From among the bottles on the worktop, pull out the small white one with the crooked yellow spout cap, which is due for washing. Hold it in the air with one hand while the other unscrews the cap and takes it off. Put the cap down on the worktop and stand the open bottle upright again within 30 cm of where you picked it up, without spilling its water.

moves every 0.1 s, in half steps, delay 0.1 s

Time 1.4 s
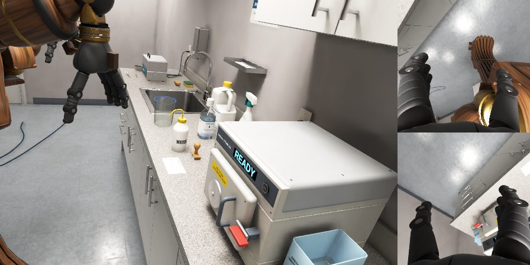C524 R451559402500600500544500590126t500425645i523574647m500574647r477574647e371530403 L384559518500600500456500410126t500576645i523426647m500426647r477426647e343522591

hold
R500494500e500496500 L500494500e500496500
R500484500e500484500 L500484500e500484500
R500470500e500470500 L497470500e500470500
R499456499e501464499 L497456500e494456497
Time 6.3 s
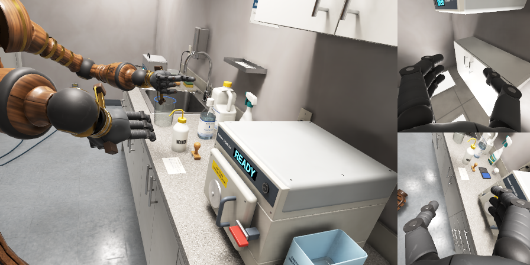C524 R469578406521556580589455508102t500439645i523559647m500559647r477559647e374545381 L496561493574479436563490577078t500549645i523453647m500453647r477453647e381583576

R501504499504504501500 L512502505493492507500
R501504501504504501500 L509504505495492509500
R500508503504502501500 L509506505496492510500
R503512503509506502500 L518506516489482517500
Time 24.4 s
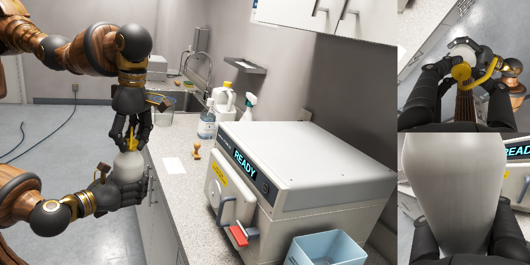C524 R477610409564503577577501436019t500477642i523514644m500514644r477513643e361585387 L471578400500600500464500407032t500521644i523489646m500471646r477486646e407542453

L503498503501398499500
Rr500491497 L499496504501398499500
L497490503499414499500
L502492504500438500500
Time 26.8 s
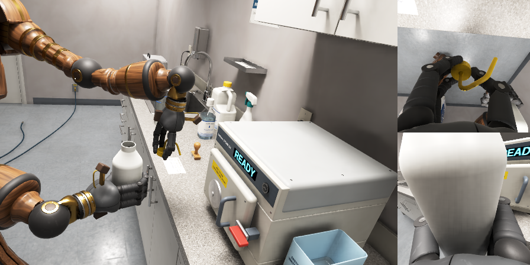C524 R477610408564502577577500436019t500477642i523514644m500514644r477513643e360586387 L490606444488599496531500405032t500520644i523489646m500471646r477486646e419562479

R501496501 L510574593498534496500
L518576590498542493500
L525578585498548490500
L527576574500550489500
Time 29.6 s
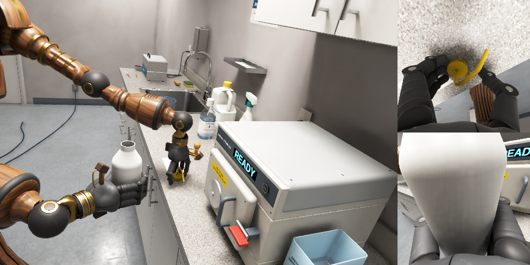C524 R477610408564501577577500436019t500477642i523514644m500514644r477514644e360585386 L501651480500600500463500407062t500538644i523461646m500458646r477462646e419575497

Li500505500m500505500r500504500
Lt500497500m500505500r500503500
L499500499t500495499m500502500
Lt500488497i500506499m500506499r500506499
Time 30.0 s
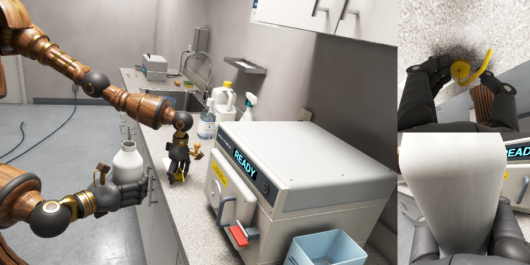C524 R477610409564501577577500436019t500477642i523514644m500514644r477514644e361585387 L501651480500600500463500407051t500534645i523467646m500466647r477467646e419575497

L499492499t500492499i500503500m500502500r500503500
R499498499 L500480497500502500500t500508501i500491501m500491501r500491501
L499456499t500527502i500477501m500478501r500477501
L497428503500498500500t500531501i500474500m500475500r500474500
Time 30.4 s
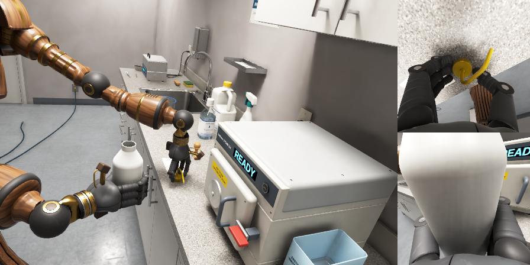C524 R478610409564502577577500436019t500477642i523514644m500514644r477514644e361586387 L502650480500600500462500407042t500528644i523469646m500468647r477469646e419576497

L493406499497504500500
R499498499 L485394484496520502500
L477400463494540503500
L473416443490556502500i500499500
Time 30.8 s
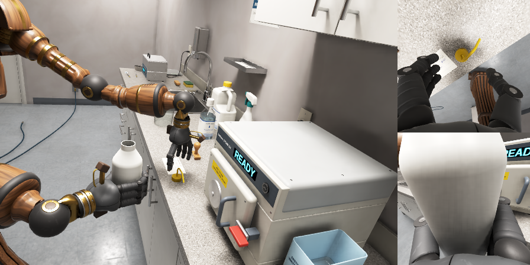C524 R477610409564502577577500436019t500477642i523514644m500514644r477514644e360586387 L500631479500600499457499410094t500556645i523444647m500444647r477445647e417580500

L473436429489564500500
L474448419489566500500
R499496501 L479452413492566500500
L483454409494568497500
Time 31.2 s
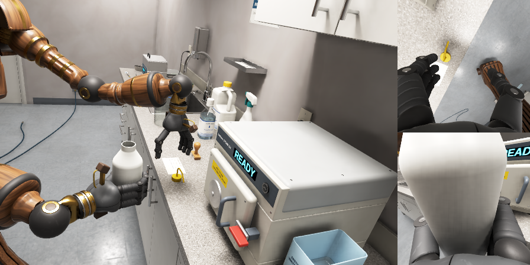C524 R477610409564502577577500436019t500477642i523514644m500514644r477514644e360586387 L494615464498600492421493439097t500558645i523443646m500443647r477444646e416578494

L487450407496568496500
L492442411498566496500
L491432418500566494500
L488424424501566493500
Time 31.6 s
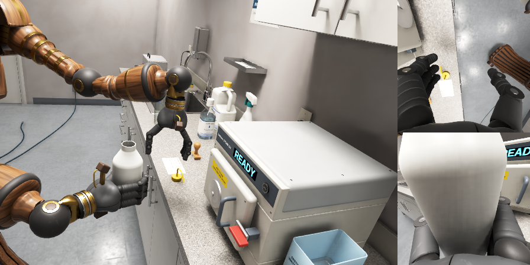C524 R477610409564502577577500436019t500477642i523514644m500514644r477514644e361586387 L492604444495599491401494486098t500558645i523443646m500443647r477444646e418568481

L481422426504566493500
L476420426505566491500
R497496500 L467434421505564491500
R501498501 L457454414507560493500
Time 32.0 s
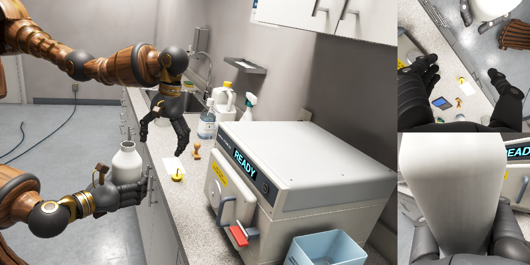C524 R477610409564502577577500436019t500477642i523514644m500514644r477514644e360586387 L488588426497600495407498536098t500558645i523443646m500443647r477444646e417551469

L450488413505542494500
L446522423503520497500
Ri500491497r500491497 L449544440
L461544456500498500500
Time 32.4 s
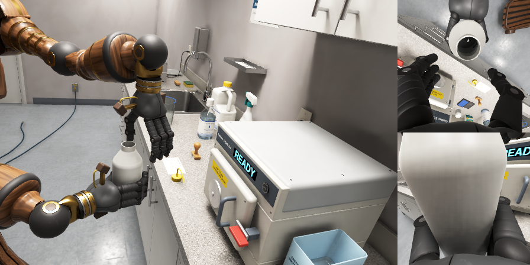C524 R477610409564501577577500436019t500477642i523514644m500514644r477514644e361585387 L478585408500600500423500564098t500558645i523443646m500443647r477444646e410548457

L473536473
L484526482500500500500
L493514490
L496502499
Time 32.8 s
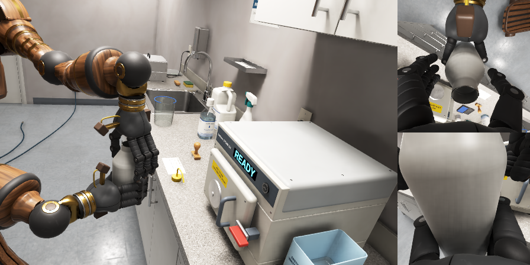C524 R477610409564502577577500436019t500477642i523513643m500514644r477513644e361586387 L472593401500600500423500563098t500558645i523443646m500443647r477444646e406553454

hold
L497498500
R500498497
hold
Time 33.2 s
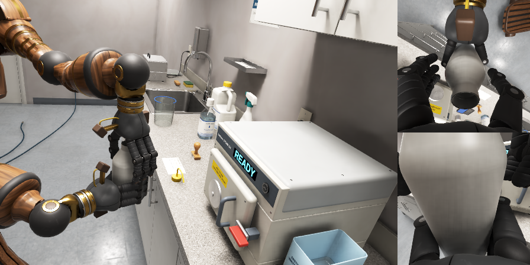C524 R477610409564502577577500436019t500477642i523513643m500514644r477513644e360586387 L471594401500600500423500564098t500558645i523443646m500443647r477444646e406553454

Lt500494500i500506500m500505500r500506500
hold
Lm500505500r500506500
L499498501i500506500m500505500r500506500
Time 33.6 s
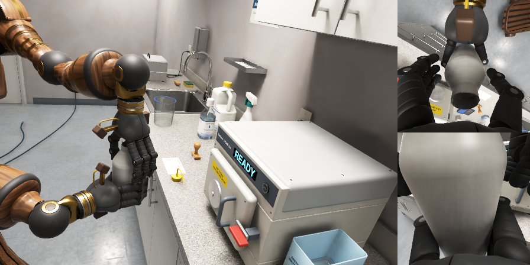C524 R477610408564502577577500436019t500477642i523513643m500514644r477513644e360586387 L471594401500600500423500564091t500555645i523447646m500446647r477447646e406553453

R500498503 Li500506500m500505500r500506500
Lt500498500i500506500m500505500r500506500
Lt500497500i500505500m500505500r500506500
Lt500496500i500505500m500505500r500505500
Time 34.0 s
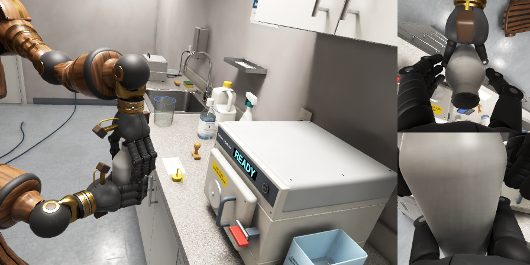C524 R478610409564501577577500436019t500477642i523513643m500514644r477513644e361586387 L471594401500600500423500564084t500553645i523453646m500452647r477454646e406553453

Lt500496500i500505500m500505500r500505500
R497496500 Lt500495500i500505500m500505500r500505500
R500498503 Lt500495500i500505500m500505500r500505500
Lt500495500i500505500m500505500r500505500
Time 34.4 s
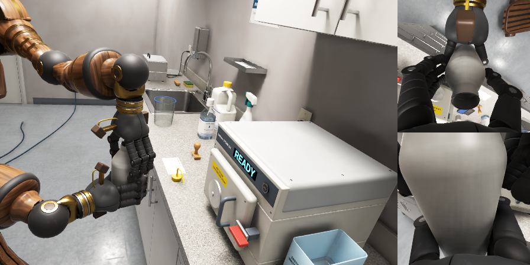C524 R477610408564501577577500436019t500477642i523513643m500514644r477513644e360586387 L471594401500600500423500564074t500549645i523459646m500457647r477460646e406553453

R501498501 Lt500496500i500505500m500505500r500505500
Lt500501500i500505500m500501500r500505500
Li500505500r500505500
Li500505500r500505500
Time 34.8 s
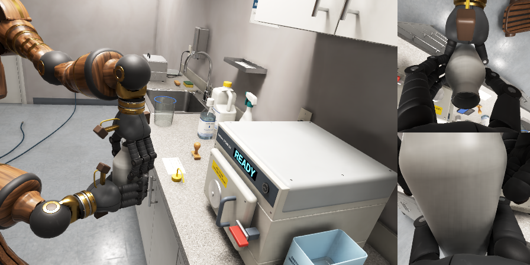C524 R478610409564502577577500436019t500477642i523513643m500514644r477513644e361585387 L472594401500600500423500564069t500546645i523464646m500460647r477465646e406553454

Li500505500r500501500
R500498497 Lt500499500i500500501
Ri500492498 L496500499t500487499i500505499m500506499r500506499
Lt500474496i500512497m500513498r500513497
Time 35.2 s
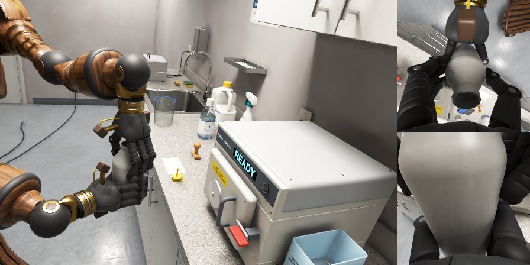C524 R478610409564501577577500436019t500477642i523513643m500514644r477513644e361586387 L472594401500600500423500564070t500548645i523467647m500460647r477467646e406553453

Lt500466492i500518495m500519497r500518496
R499496501 L496498502t500468493i500517496
R499498499 L499498499t500466492i500519496m500521497r500520496
Lt500467492
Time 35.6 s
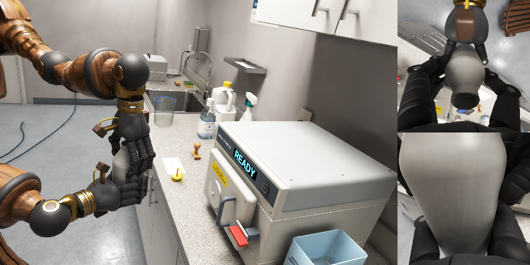C524 R477609409564501577577500436019t500477642i523513643m500514644r477513643e361586387 L471594401500600500423500564064t500543644i523468646m500461646r477468646e406554454

hold
L497498500
hold
hold
